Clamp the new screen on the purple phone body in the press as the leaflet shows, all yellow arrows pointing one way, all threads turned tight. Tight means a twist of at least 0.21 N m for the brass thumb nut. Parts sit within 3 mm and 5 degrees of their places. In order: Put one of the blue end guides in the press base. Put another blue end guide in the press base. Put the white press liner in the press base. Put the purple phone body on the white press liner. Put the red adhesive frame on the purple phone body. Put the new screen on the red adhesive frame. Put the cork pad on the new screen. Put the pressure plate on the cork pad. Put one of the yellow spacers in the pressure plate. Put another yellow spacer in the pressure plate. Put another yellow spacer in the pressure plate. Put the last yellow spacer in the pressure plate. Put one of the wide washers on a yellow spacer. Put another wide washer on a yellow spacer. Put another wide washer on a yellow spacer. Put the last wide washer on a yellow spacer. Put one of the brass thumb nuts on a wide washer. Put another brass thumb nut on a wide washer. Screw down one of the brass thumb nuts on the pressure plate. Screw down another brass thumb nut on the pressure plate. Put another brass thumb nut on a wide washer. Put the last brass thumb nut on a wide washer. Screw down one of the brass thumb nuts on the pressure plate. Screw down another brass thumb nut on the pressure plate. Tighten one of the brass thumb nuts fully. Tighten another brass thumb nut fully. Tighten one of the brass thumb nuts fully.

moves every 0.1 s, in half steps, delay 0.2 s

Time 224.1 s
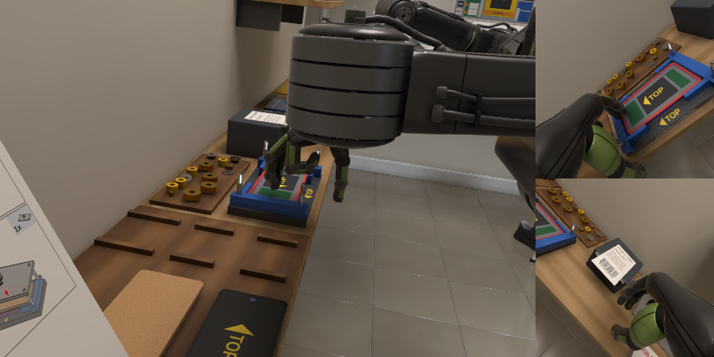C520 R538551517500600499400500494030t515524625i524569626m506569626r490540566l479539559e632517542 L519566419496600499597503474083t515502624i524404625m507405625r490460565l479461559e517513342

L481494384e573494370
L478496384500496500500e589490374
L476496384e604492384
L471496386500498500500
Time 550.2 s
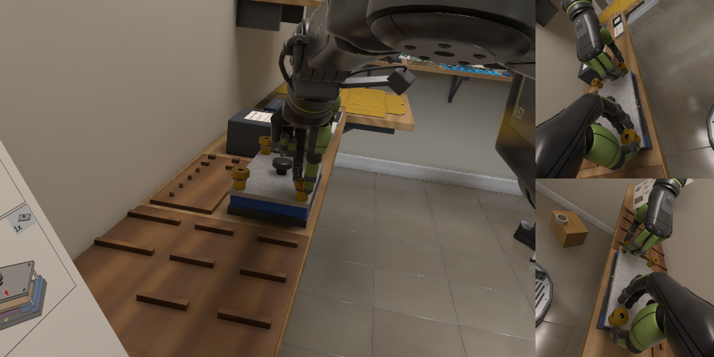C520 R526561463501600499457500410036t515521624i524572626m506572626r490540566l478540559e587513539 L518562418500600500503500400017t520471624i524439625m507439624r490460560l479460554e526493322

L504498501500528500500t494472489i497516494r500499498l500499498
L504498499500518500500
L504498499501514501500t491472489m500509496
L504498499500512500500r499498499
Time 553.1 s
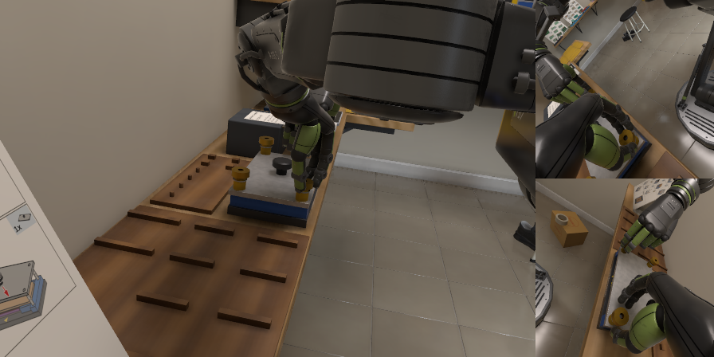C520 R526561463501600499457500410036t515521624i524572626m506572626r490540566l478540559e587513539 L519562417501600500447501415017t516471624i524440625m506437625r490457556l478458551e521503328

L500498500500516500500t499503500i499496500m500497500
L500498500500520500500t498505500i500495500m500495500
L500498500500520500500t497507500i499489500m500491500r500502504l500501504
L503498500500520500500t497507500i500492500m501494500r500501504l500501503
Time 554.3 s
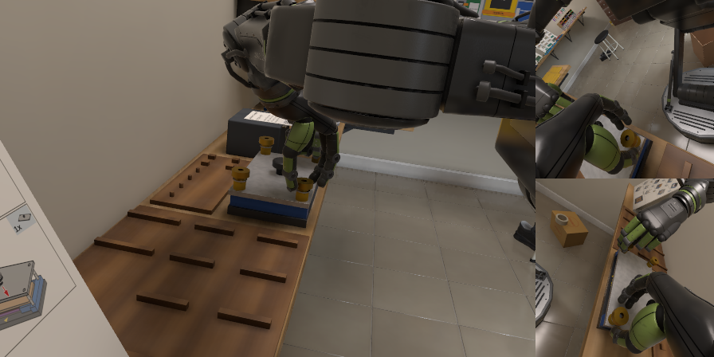C520 R526561463501600499457500410036t515521624i524572626m506572626r490540566l478540559e587513539 L518561417501600500425500434035t515478624i524428625m506428625r490459564l478461558e519506334

R487474502 L499474499500486500500
R470456505 L492456500500468500500r500501501e510470479
R435466509500502500500 L480466500500438500500e518464462
R407486516 L473488502500414500500e523464453
R414502514501502501500 L470498502501408501500
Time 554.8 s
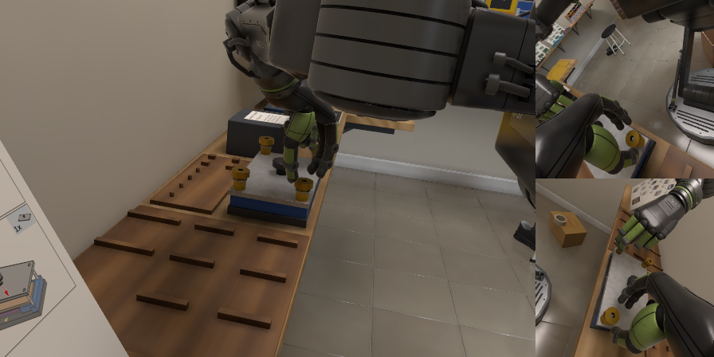C520 R523556464501600499457500410036t515521624i524572626m506572626r490540566l478540559e585511538 L517557418500600500433500426035t515478624i524428625m506428625r490460566l479461559e520503332

R434506511501502501500 L472498503501412501500e522442477
R461506509501502501500 L477498503501420501500e521428495
R485500504 L482496505500428503500e517430511
L483498503499432501500e512442520
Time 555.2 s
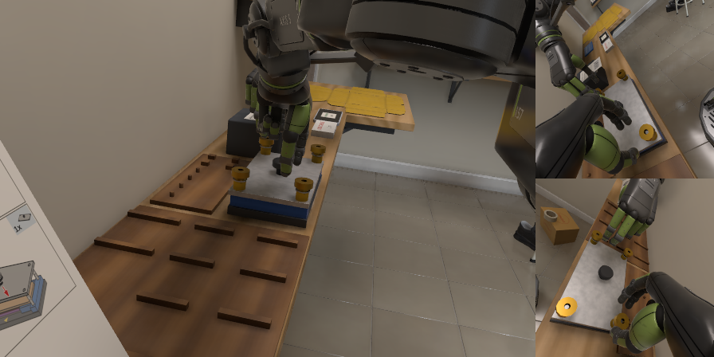C520 R503556467501600500455500411036t515521624i524572626m506572626r490540566l478540559e573512532 L510556419501600500499500400035t515478624i524428625m506428625r490460566l479461559e526489324

L480498503500432500500e502474518
L479498505500430500500e487516513
L479500505501426501500e476546516
L475498503501418501500e475532534
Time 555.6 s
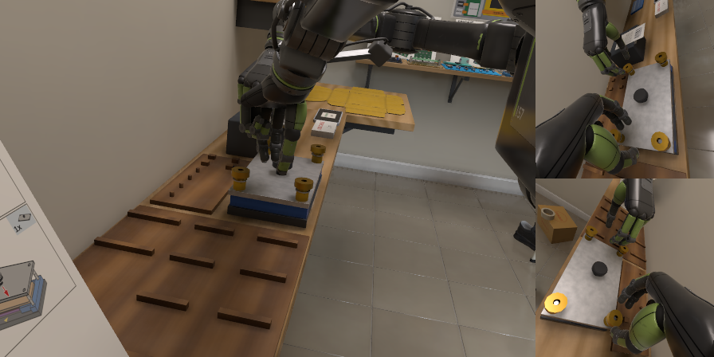C520 R503556468500600500455500411036t515521624i524572626m506572626r490540566l478540559e573512532 L506555419500600499543499410035t515478624i524428625m506428625r490460566l479461559e527482327

L470498505500406500500e476506563
L469496506500398500500e477492587
L470498508500398500500e482488596
L475500506499412501500e486492589
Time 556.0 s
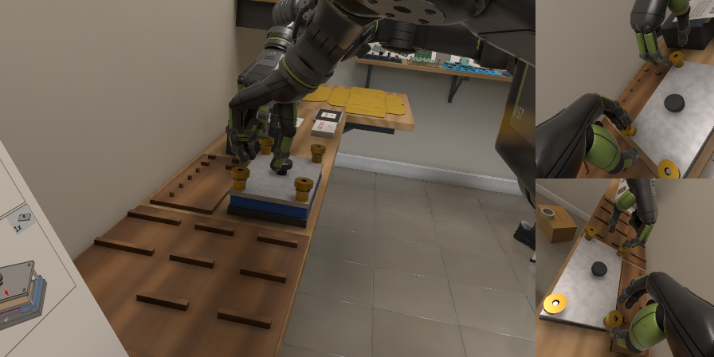C520 R502556468500600500455500411036t515521624i524572626m506572626r490540566l478540559e573512532 L499556420501600500591499459035t515478624i524428625m506428625r490460566l479461559e521487339

L482504502499430501500e491500575
L490504499500456500500
L497502497500482500500
hold
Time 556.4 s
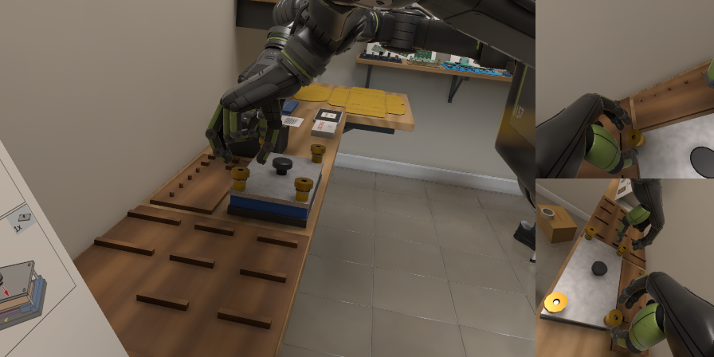C520 R502556468500600500455500411036t515521624i524572626m506572626r490540566l478540559e573512532 L494556422500600500599500514035t515478624i524428625m506428625r490460566l479461559e519486352

hold
hold
hold
R501508499 L501508499
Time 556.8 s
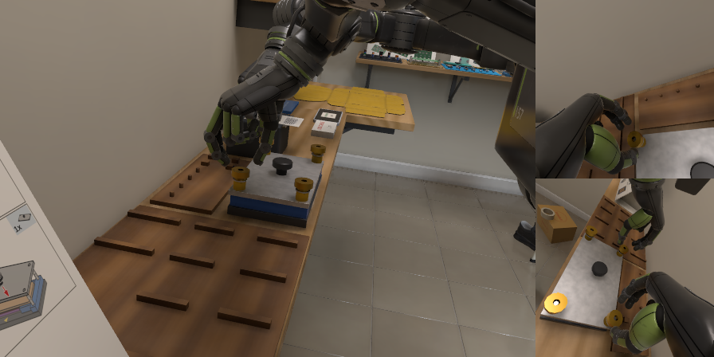C520 R502556468500600500455500411036t515521624i524572626m506572626r490540566l478540559e573512532 L494556422500600500598500522035t515478624i524428625m506428625r490460566l479461559e519486354

R501518499 L501518499
R501522499 L501522499
R501518499 L501520499500498500500
R501510496 L501512496
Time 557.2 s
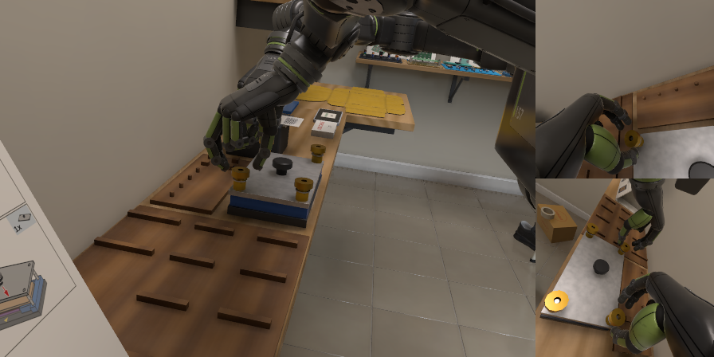C520 R502559468500600500455500411036t515521624i524572626m506572626r490540566l478540559e573513532 L494559422500600500598500521035t515478624i524428625m506428625r490460566l479461559e519488354

hold
R503498497
Rt500505501i500493500m500494500 L501498499t500494500i500506500m500505500
Rt500511501i500489500 Lt500499500i500501500m500500501
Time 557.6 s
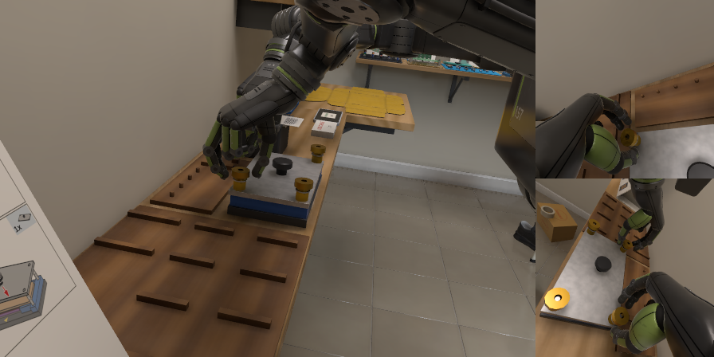C520 R502561468500600500455500411036t515521624i524572626m506572626r490540566l478540559e573514532 L494562422500600500597500522035t515478624i524428625m506428625r490460566l479461559e518489355

Ri500494500m500494500 Lt501494499i499503499m500502500r500500499
Rt500502500i500497500 Lt500496500i500505500m500504500r500499500
Rt501505498i499499499m500498499 Li500504500
Rt501510496i499496498m500496497r500500497l501500498 Lt500503500i500503500m500504500r500500501
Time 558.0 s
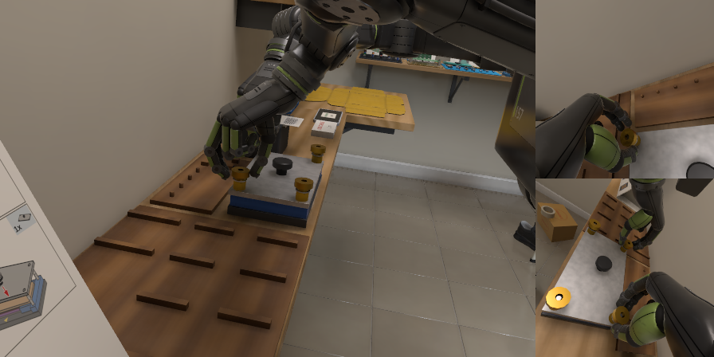C520 R503561468500600500455500411023t515527626i524564626m506565626r490540566l478540559e573514532 L494561422500600500597500522028t515474624i523431625m506430625r490460566l479461559e518489355

Rt501515495i499494498m500494497 Lt500503500i500504500m500505500
Rr500500497l501500497 Lt500496499i500501500m500501500r500501500
Ri499494499r500500497 Lt501489498i500503499m500502499r500500497l500500498
Rl500500498 Lt501485497i499504499m500504498
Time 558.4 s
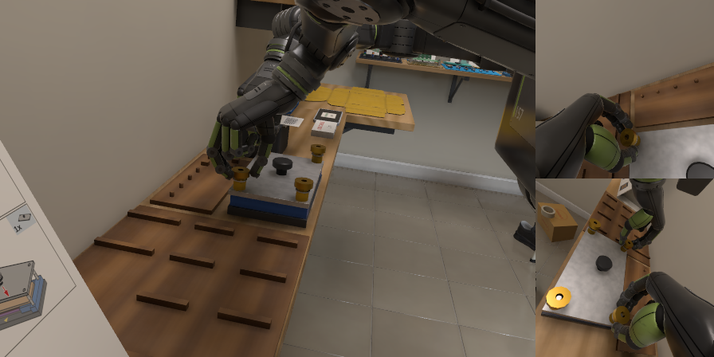C520 R503561468500600500455500411021t515527624i524563625m507563624r490540563l479540557e573514532 L494562422500600500597500522024t515476624i524437625m506436625r490460566l479461559e518489355

Rr500500497l500500498 Lt501490498i499503499m500504498r500500497l501500497
Rl500501498 Lt500490498i499504499m499505498r500500497
Rr500501497l500501498 Lt500489497i499505498l501499498
Lt500488497r500500497l500500498
Rr500501498l500501498 Lt501487497i500505499m500506498r500500497l500500498
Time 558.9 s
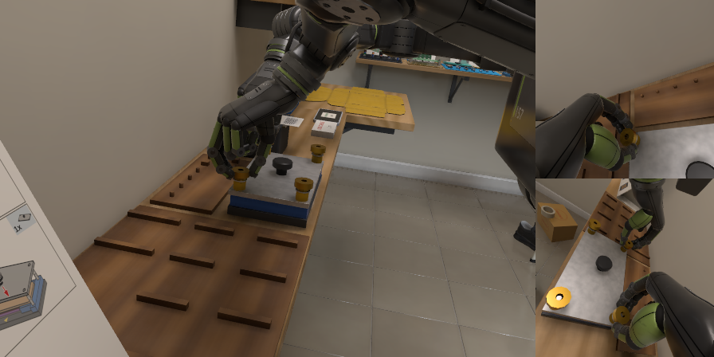C520 R503561468500600500455500411021t515527624i523563625m507563624r490540559l479540554e573514532 L494562422500600500598500522020t515472624i523437625m506436625r490460562l479460556e518489355

L501498496500502500500t501486497i500506499l500500498
R499496496500506500500 L501498496500506500500r500499497l500499498
R499496496500518500500r499501499l500501499 L500498497500514500500t500486496l500499498
R500496497501542501500 L500498497500540500500
R500496497501566501500 L501498499500566500500e506498445
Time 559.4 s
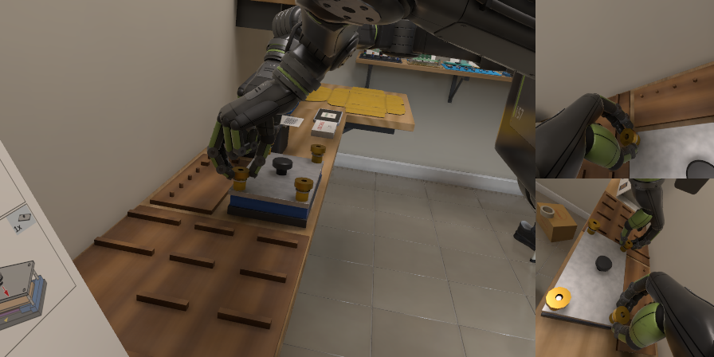C520 R503561468501600500453500412021t515527624i523562625m507563624r490541557l478541552e573514532 L494562422500600499598500520020t516472624i524438625m506437625r490460559l479460553e518489354

R499496499501578501500 L501498499500578500500r500499499l500499499
R497496500500580500500t506514497m499494498r500501499 L501498499500582500500
R499496501500580500500 L501498499501580499500e512510436
R500496497500564500500 L501498499503564500500r499499499
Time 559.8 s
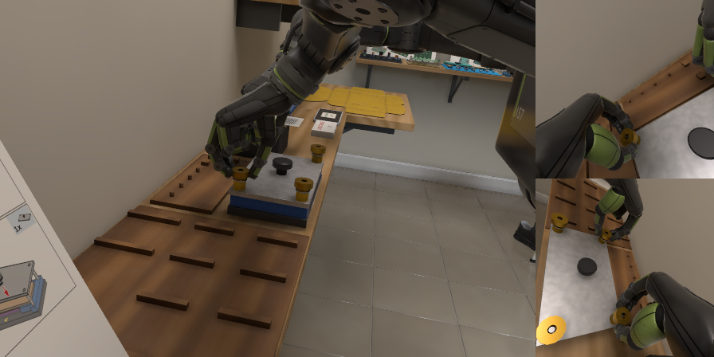C520 R503561468500600500421500439020t510528623i524561625m507564624r490542556l478542551e576512534 L494562422501600499598499479020t516472624i524438625m506437625r490459557l478459552e519490344

R500496494501540501500t509513497i499494498m500498499 L500498497501542501500e508498474
R503496494501528501500 L501498499501528501500e507490490
R501498499500494500500t512513497 L501498499500492500500e497504503
hold
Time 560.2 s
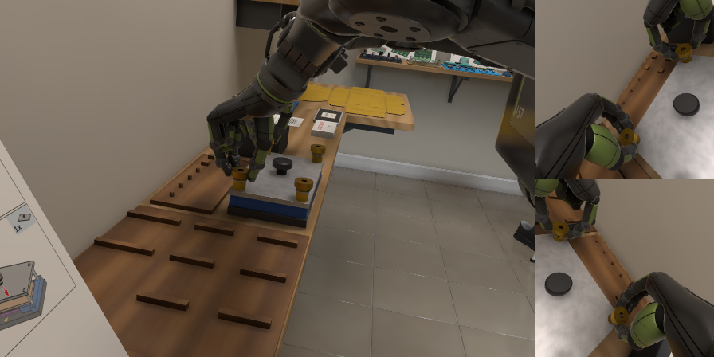C520 R502561469500600500402500480018t509529623i524562625m506561624r490543556l478542551e575511533 L494562422500600499578499438020t516472624i524438625m506437625r490458556l478458551e521491334

Lt498487496r500499500
hold
Rt512513497i498493498m500499500
Rt513518494i498490496m500496499 Lt500481494i498508497m500508497
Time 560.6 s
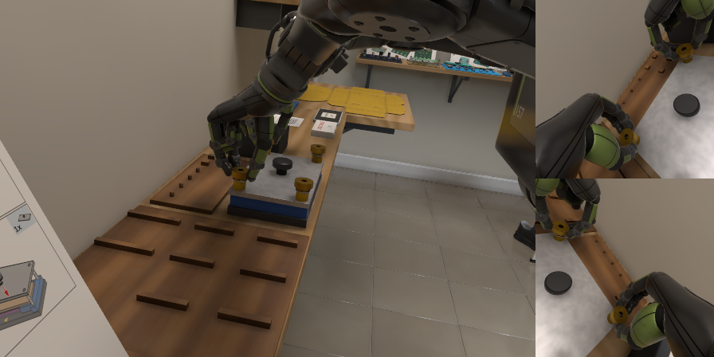C520 R502561469500600499403500477018t511529624i524563625m506560623r490543556l478542551e575510534 L494562422501600499580499441019t515472624i524438625m506437625r490458556l478458551e521491335

Rt513528489i497485494m499492497r500500501l501499500 Lt502472489i497513495m500513494
R501498496500504500500t513529489m499492497 L500498497501504501500t502470489
R501496493500518500500t513529489i497484494 L500498497503516500500t502470488i498514495m499514494
R501496490500530500500m500496498r500500499 L500498497503528500500
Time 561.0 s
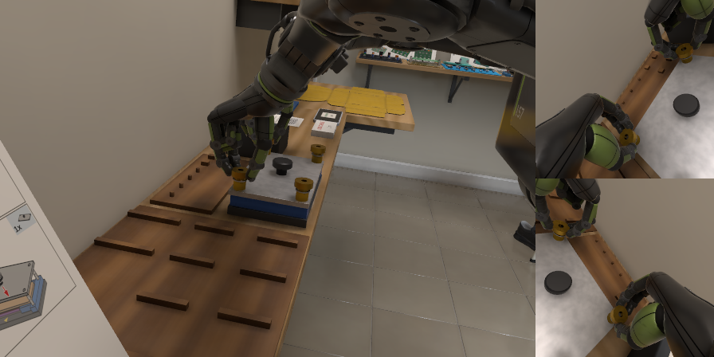C520 R502561469500600499403500477015t511530623i524562625m506558623r490543556l478542551e575510534 L494562422500600499580499440018t515471624i523439625m507437625r490457556l478458551e521491335

R501496490500534500500t514529488i497483493 L500498497503532500500
R500496492500532500500 L499498499501534501500
R500496492500532500500t517528488 L500498500500534500500
R500496492500534500500 L500498500501532499500
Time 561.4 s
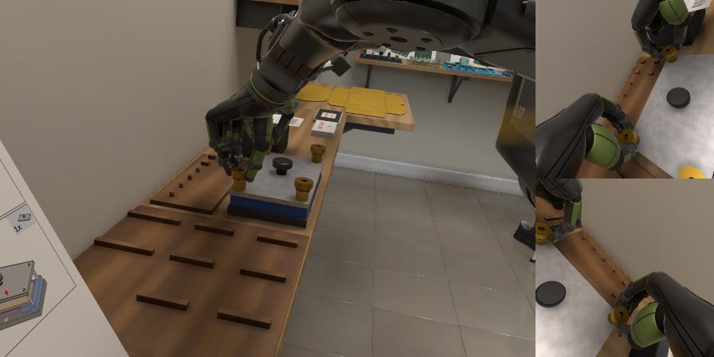C520 R502561469500600499400500497014t509531623i525562625m505558623r490543556l478541551e573511532 L494562422500600500567500426018t516471624i524439625m506437625r490457556l478458551e522492331

R500496492500534500500t519528488r500501500 L500498500503532500500e503502491
R498494493501534499500 L500498500501534501500
R498494493500534500500 L500498500500534500500
R498496493500532500500t520528488i496482493e473494479 L500498500501532499500
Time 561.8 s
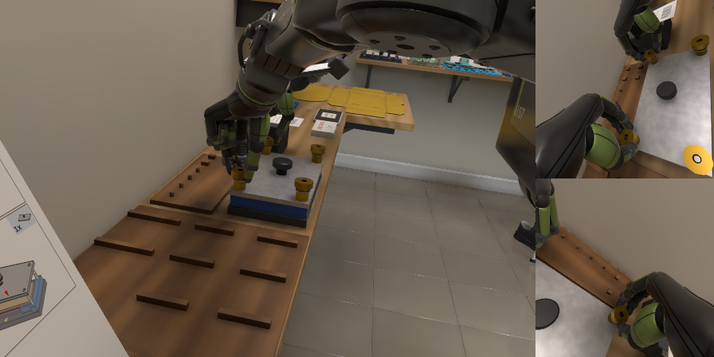C520 R503561469500600500402500521014t509531623i525562625m505558623r490543556l478541551e569511529 L494562422500600500548500412018t516471624i524439625m506438624r490457556l478458551e522493330

R497496492500522500500 L500498500503524500500t500469488
R497494492500516500500 L500498500501516501500
R498494493500512500500 L500498500501512501500
R497496492500512500500 L500498500500512500500
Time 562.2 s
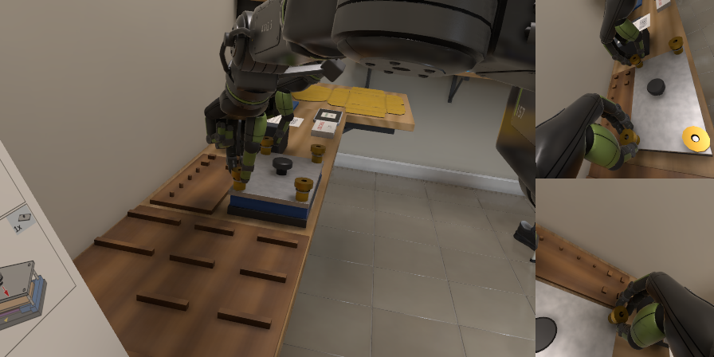C520 R503561469500600500408500539014t509531623i525562625m505558623r490543556l478541551e565510526 L494562422501600500529500404018t516471624i524439625m506438624r490457556l478458551e522496329

R497496492500512500500 L500498500500512500500
R497494492500512500500 L500498500503510500500
R497496492500512500500 L500498500503510500500t499469488m500512495
R497496492500512503500 L500498500500512500500
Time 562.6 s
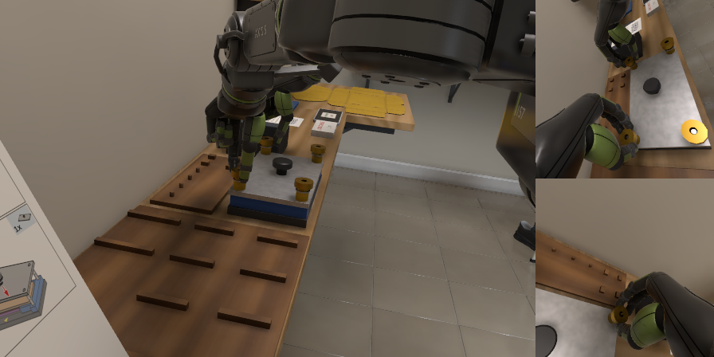C520 R503561469500600500412500547014t509531623i525562625m505558623r490543556l478541551e563511524 L494562422500600499521499402018t516471624i524439625m506438624r490457556l478458551e521498329

R497494492499512501500t520529487i496481492 L500498500500512500500
R496496493500512500500 L500498500503512500500
R496496493500512500500 L500498500503512500500
R497494492500512500500 L500498500500512500500
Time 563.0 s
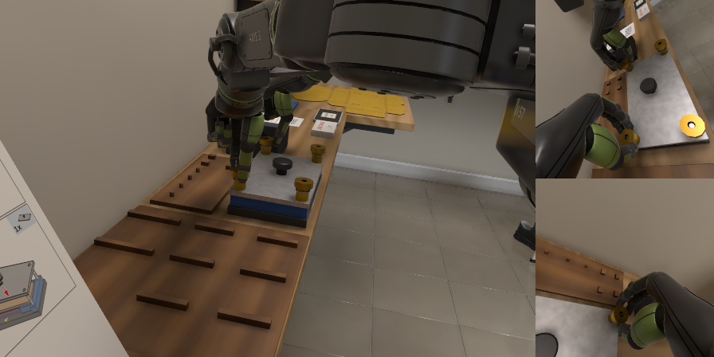C520 R503561469500600500416500554014t509531623i525562625m505558623r490543556l478541551e561511523 L494562422501600500514500401018t516471624i524439625m507438625r490457556l478458551e521500329

R496494493500514500500 L500498500500512500500
R496496493500514500500t520529488i495480492m500495499 L501498501501512501500
R496496493499512501500 L501498501501512501500
R496494493499512501500 L500498500501512499500
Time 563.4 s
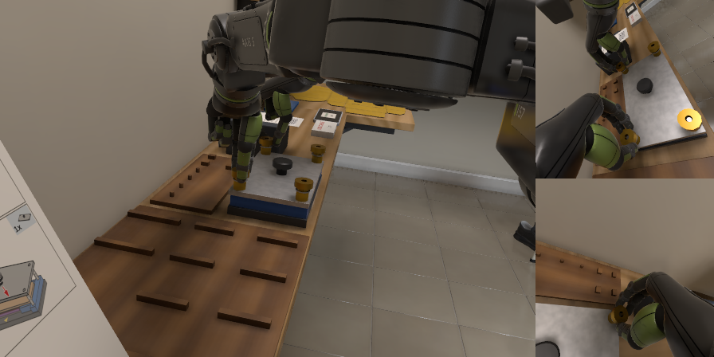C520 R503561469500600500420500561014t509531623i525562625m505558623r490543556l478541551e559511521 L494562422501600500506500400018t516471624i524439625m507438625r490457556l478458551e521502330

R496496493500512500500 L500498500501512499500t498469488e499502504
R496496493500512500500 L501498501500512500500
R500498497500498500500 L500498497500498500500
hold
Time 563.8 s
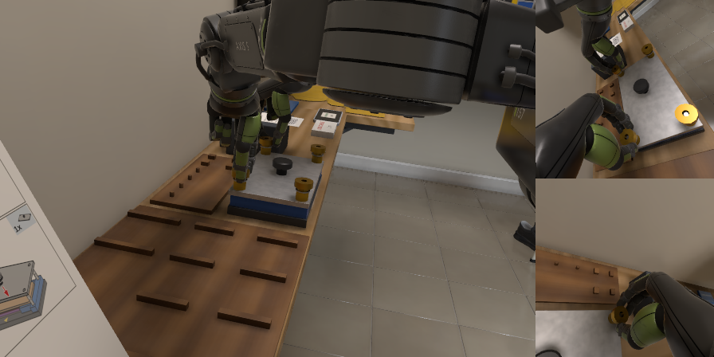C520 R503561469500600500425500567015t509530623i523562625m505558624r490543556l478541551e558512520 L494562422501600500497500400018t516471624i524439625m507437625r490457556l478458551e520503330

R500498497
hold
hold
Ri497480492m500497499
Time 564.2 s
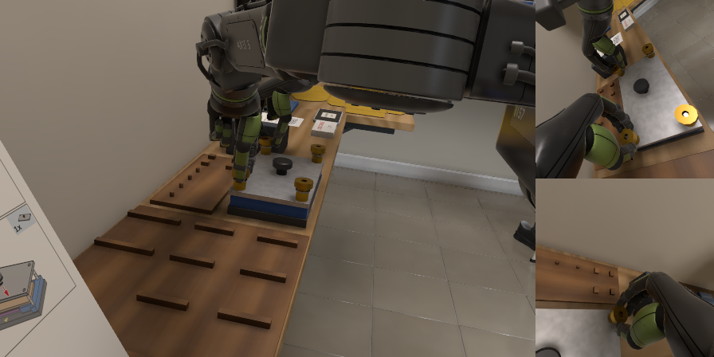C520 R503561469500600500424500565015t511530624i523563625m505557623r490543556l478541551e559512520 L494562422501600500499500400018t514470624i524439625m507436625r490457556l478458551e520503330

hold
hold
hold
R500498497500500500500 Lt502470488m499514494
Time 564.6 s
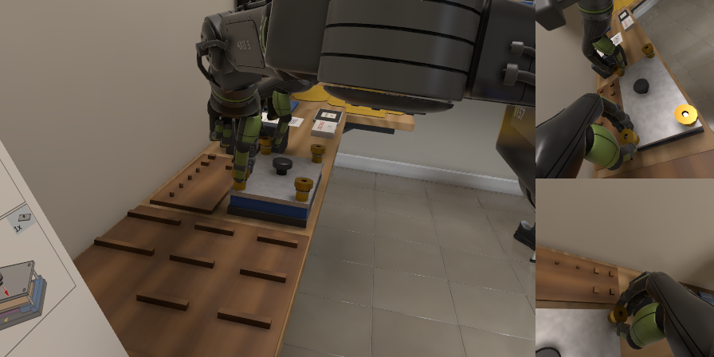C520 R503561469500600500424500565015t512530624i523563625m505557623r490543556l478541551e559512520 L495562422501600500499500400018t514470624i524439625m507436625r490457556l478458551e520503330

hold
R500498497
hold
Rt512524492i497483494m500499499
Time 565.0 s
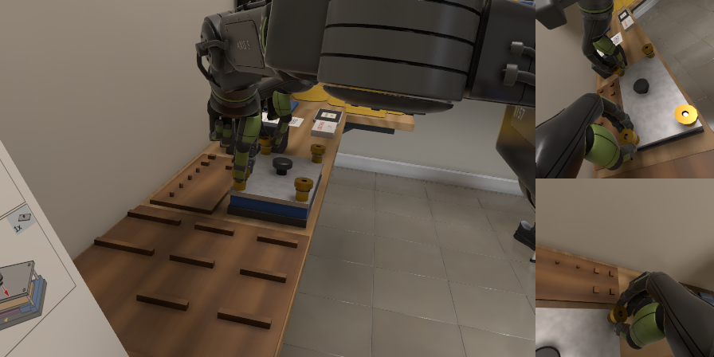C520 R503561469500600500423500564015t513530624i523563625m505557623r490543556l478541551e559512521 L495562422501600500499500400018t514470624i524439625m507436625r490457556l478458551e520503330

R499498496500504500500t506509498i499493498m500499500
R499498496500508500500t500499500i500501500m500501500
R499498496500512500500t500497500i500503500m500503500
R499498496500514500500t501496500i500505500m500505500
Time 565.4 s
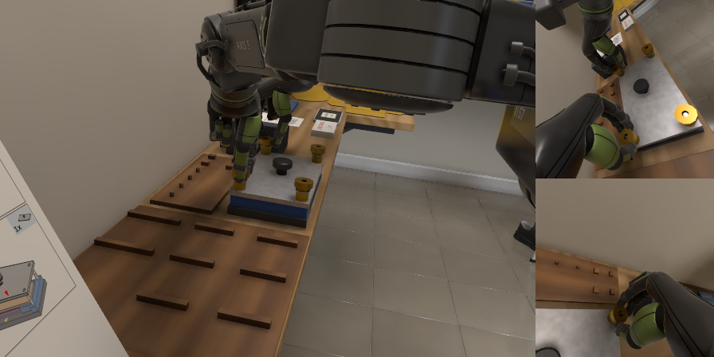C520 R503561469500600500424500565016t512529624i523563625m505557624r490543556l478541551e559512521 L495562422501600500499500400018t514470624i524439625m507436625r490457556l478458551e520503330

R499498496500516500500t503492500i500510500m500514501r500500503l500498502
R500500497501518499500t504493500i500506500m501515501r500498506l500498505e486490486
R504500499501518499500t504495500m501510501r500499504l501498505
R503498500500518500500t501500500i500499500m501502501r500498505l500500503
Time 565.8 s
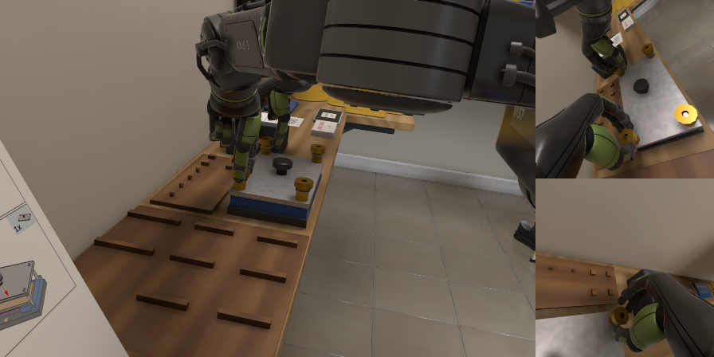C520 R503561469499600499432500573032t513522624i523571625m505567624r490543558l478540552e557512518 L494562422501600500499500400018t514470624i524439625m507436625r490457556l478458551e520503330

R501498499500514500500t500502500r500498503l500500502 Lt503470488m499515494
R501498499501510499500r500498503l500500502
R500496497500502500500r500500502
R499496496500490500500r500500502l501500502
